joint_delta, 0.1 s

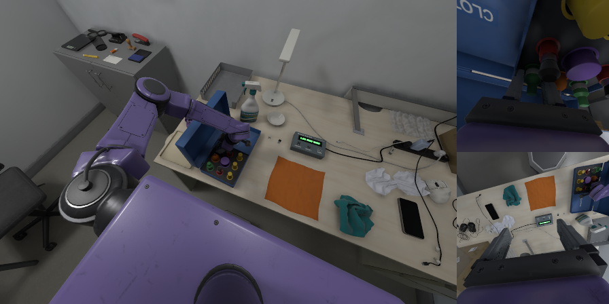R joints 155 42 61 81 66 156 149, 428 -264 627, 0 0 -100, -1 100 0, 94. L joints 85 32 58 94 45 98 -42, 451 232 51, -7 45 -89, -99 -15 0, 37. Torso joints 801. Base. Head 25 62. Camera 109 27 748, 43 20 -88, 42 -91 0

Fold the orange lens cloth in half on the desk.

R479528520536505471508500 L537515500534510525489500 B500500500
